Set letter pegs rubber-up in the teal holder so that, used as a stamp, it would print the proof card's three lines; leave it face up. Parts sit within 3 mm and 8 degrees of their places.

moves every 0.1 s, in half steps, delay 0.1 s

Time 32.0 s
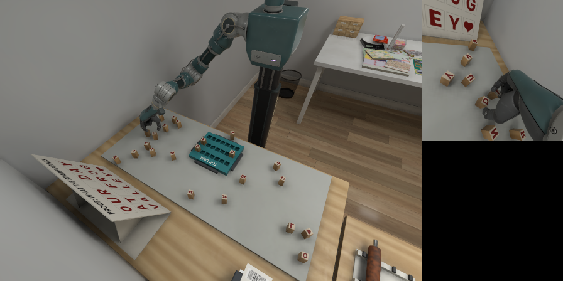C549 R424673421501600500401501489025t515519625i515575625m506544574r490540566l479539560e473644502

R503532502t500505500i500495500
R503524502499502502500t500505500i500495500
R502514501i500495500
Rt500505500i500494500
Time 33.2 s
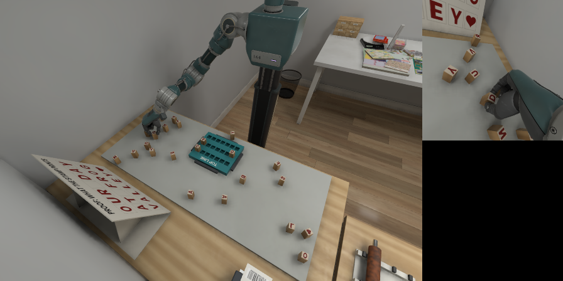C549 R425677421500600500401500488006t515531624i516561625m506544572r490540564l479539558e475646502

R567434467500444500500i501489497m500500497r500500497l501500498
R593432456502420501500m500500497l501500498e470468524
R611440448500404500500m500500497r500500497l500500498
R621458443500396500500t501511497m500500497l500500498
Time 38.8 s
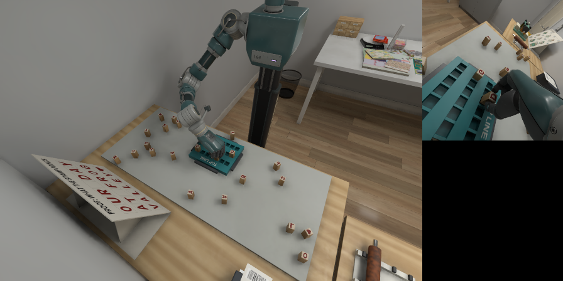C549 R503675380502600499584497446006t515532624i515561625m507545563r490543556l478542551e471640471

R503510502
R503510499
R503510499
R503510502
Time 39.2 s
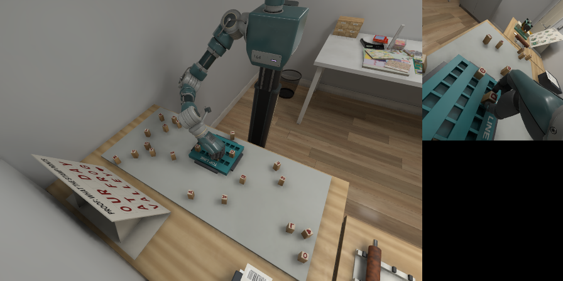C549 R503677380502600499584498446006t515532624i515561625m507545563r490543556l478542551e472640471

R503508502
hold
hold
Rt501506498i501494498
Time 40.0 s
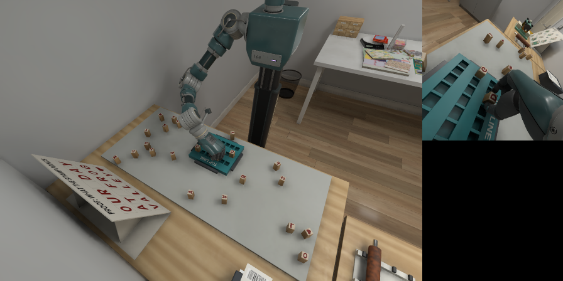C549 R503679380502600499584498446009t515529624i515562626m507545563r490543556l478542551e472640471

R503496499t500498500i500502500
R503488499t500493500i500508500m500500502r500499502l500499501
R503476499t500488500i500512500m500500504r500498506l501498505
R502462501t500491500m500500506r500498504l500499503
R499450502m499500506r500497504l501499505
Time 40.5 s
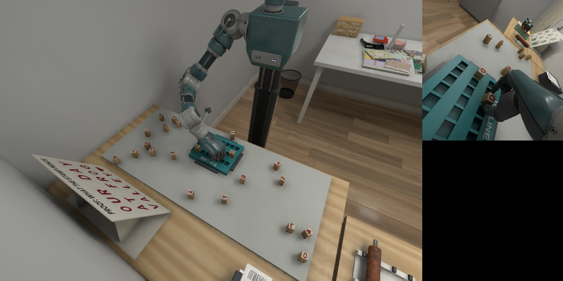C549 R503677380502600499584498446020t515523624i515570626m507545565r490542558l478541553e472640470

R486452507497498501500t500498500m499500506r500498504l501499504
R466460511495494504500m500499505
R434478521491490506500l500499502
R405490529487486508500m500499502r500500502
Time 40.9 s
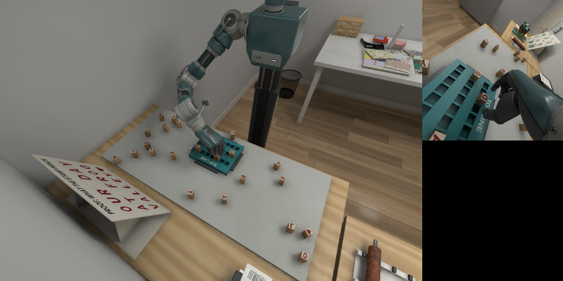C549 R499668381501600497585498448027t515518624i515576626m506544572r490539564l479539558e468637471

R381500539482482510500l500500501
R369500543481480511500r500501501
R363500544481480511500r500501501
R363500542479480510500
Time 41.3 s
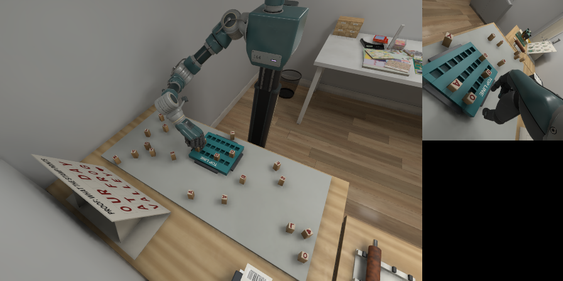C549 R476667388496599486591498459027t515517624i515576626m506543574r490539565l478539559e461632481

R363500542479480510500
R363500542479480510500
R363502542480480508500
R368506540478482507500
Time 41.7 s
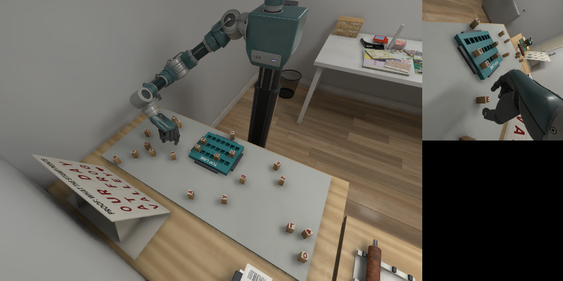C549 R447667396492595470596499472027t515517624i515576626m506543574r490540566l478539560e457626488

R386512535481484507500
R411518530487486506500
R447518518492492505500
R475514510496496502500
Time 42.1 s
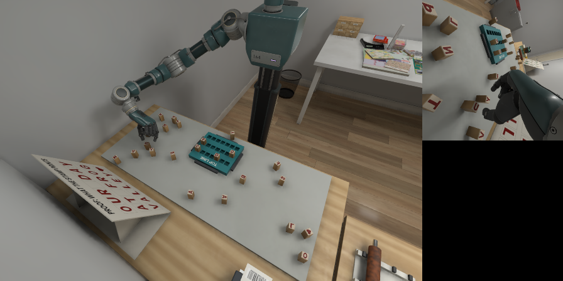C549 R422669403494590457599499484027t515517624i515576626m506543574r490540566l478539560e454622484

hold
hold
R504498501501500503500
hold
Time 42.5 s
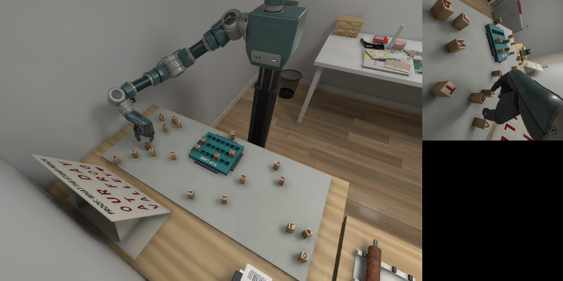C549 R419671404494589455599499486027t515517624i515576626m506543574r490540566l478539560e454621482

hold
R504512501500502500500t500503500i500497500
R506526502500504500500t500505500i500495500
R508534503500504500500t500505500i500495500
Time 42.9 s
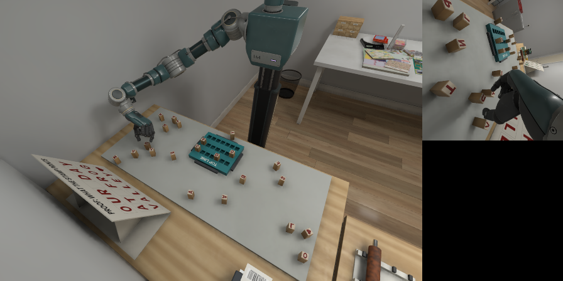C549 R419672404493589455599500486026t515518624i515575626m506543574r490540566l478539560e454621482

R506532502500504500500t500505500i500495500
R504524501t500504500i500495500
R504514501t500504500i500494500
Rt500504500i500494500
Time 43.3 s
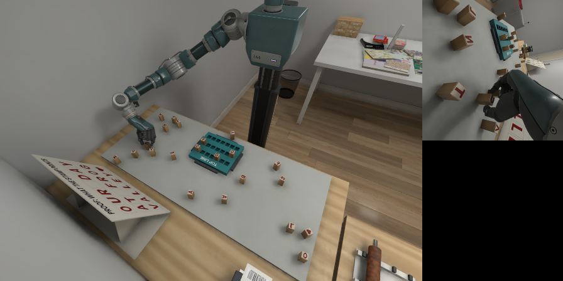C549 R419679405493589455599500483017t515524624i516569626m506543574r490540566l478539560e456623482

Rt500505500i500494500
Rt500505500i500494500
Rt500505500i500494500
Rt500501500i500497500
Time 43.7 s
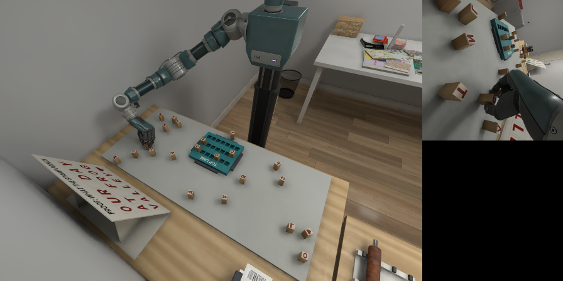C549 R419679404493589455599500483009t515529625i516562626m506543574r490540566l478539560e456624482

R504496501t500505498i500495498m500500499r500500499
R510484499500504500500t500509497i501491496m500500497r500500497l501500498
R518470498500512500500t501513497i502489496
R537456495499528502500t501512497m500500497r500500497l501500497e498506568
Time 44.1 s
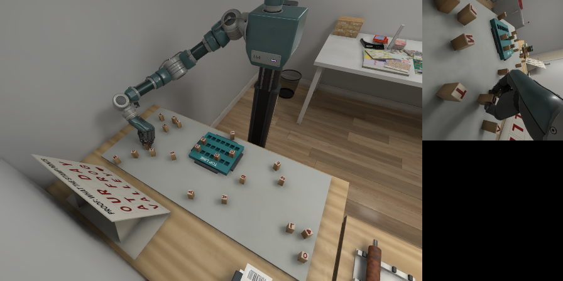C549 R420678404492589455598499482007t515529624i516560625m506544573r490540565l479539559e456624483

R555446493500542500500m500500497r500500497e501506589
R574444489500554500500i501489497m500500497l501500497e506506593
R585450484500564500500m500500497r500500497
R594456480498570499500e513504571
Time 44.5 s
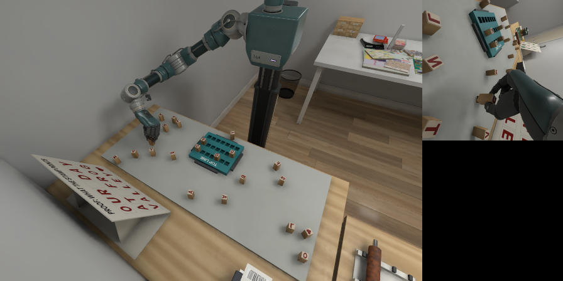C549 R429669403480589460590501456007t515530624i516560625m506544569r490540561l479539556e456625499

R598468478498572499500m500500497r500501497l500500498e529530540
R598480478498574499500e543556511
R598490478498576499500e552570486
R596494477498578499500m500500497r499501498l500501498e562580457
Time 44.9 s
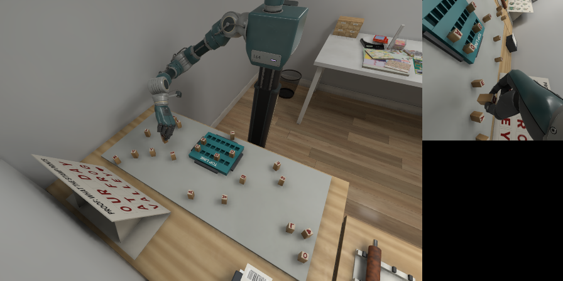C549 R447662399462589475557501418007t515530624i515560626m506544566r490540558l479539553e462631508

R597498475498582499500e579590427
R603500474500588500500
R610498471502596501500m500501499r500502499l500501499
R607496472501592503500
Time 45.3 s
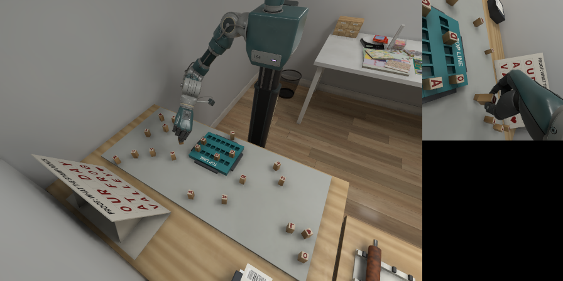C549 R466662395456590499502500400007t515530624i515560626m506544564r490541556l479540552e477648495

R590498475501578503500
R564506487502554501500
R535520494502530501500
R516534498502512501500
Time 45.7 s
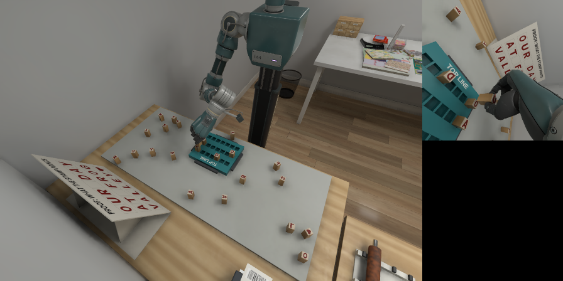C549 R485662391461590522450499413007t515530624i515560626m506545563r490543556l478541551e498657472

R507544500
R504542501
R503534499502500501500
R503522499
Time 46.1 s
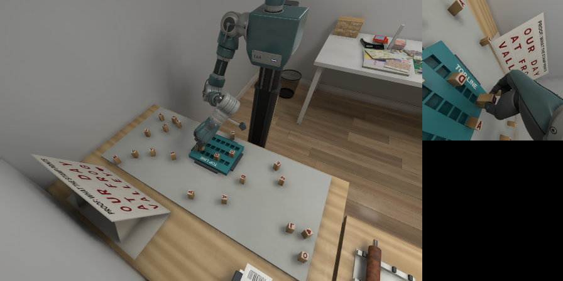C549 R486669391462589524445500416007t515530624i515560626m506545563r490543556l478541551e501659474

hold
hold
hold
R503500502498500499500
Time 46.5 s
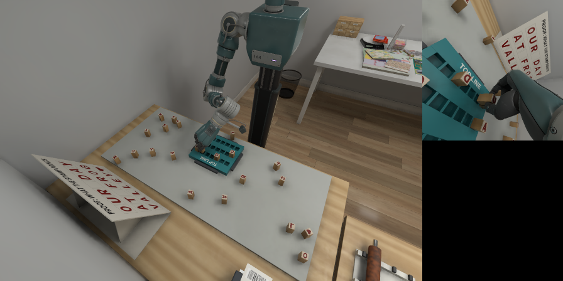C549 R486672391462589525445500416007t515530624i515560626m506545563r490543556l478541551e501659474

R506502502497498498500
R506506502
R504508501
R503510499499500502500
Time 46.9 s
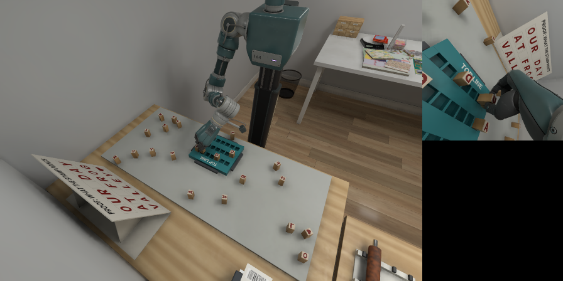C549 R487673391463590523446499416007t515530624i515560626m506545563r490543556l478541551e501659476

R503510499
R503510502
R503510502
R502510501
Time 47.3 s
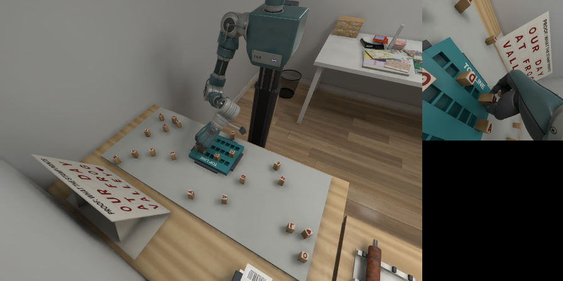C549 R487675391462590523446499416007t515530624i515560626m506545563r490543556l478541551e502660477

R502510501
R502508501
hold
hold
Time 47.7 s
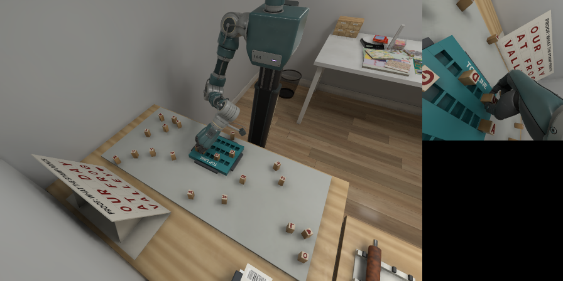C549 R487677391462590523446499416007t515530624i515560626m506545563r490543556l478541551e502660478

R503500499t501509498i502491497
R503498499t500503499i500496499
Rt500499500i500501500
Rt500499500
Rt500499500i500502500
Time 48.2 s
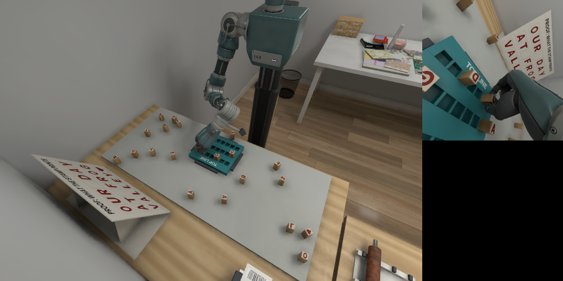C549 R487677391462590523446499416009t515529624i515561626m506545563r490543556l478541551e502660477

R502496501t500498500i499502500
R502488501t500495500i499506500m500500501r500500501l500500501
R502476501t500490500i499511500m500498504r500498504l500499503
R502464501t500490500i500512500m500498505r500499503
R497456501500502500500t500494500m500499508r500498506l501499505
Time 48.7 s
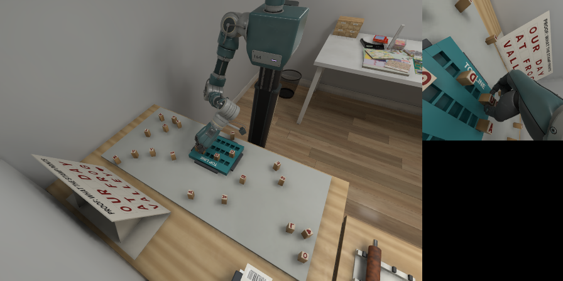C549 R487675391462590523446499416017t515523625i515568626m506544564r490542557l478541552e502660477

R476458501498510496500r500499505e483490479
R447470501495520492500m500501505r500500504l500500503
R405484500492534487500r500500502l500500502
R373492501487544484500m500500502r500500502l500500502
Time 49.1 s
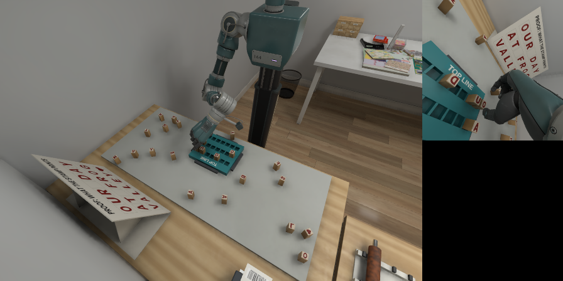C549 R482667391466591524440499420027t514517624i515576626m506543572r490541563l478540557e499658473

R353496502484552485500
R346496505480556487500r500500502
R345496504479556489500
R344498505478556490500l501499501e457466467
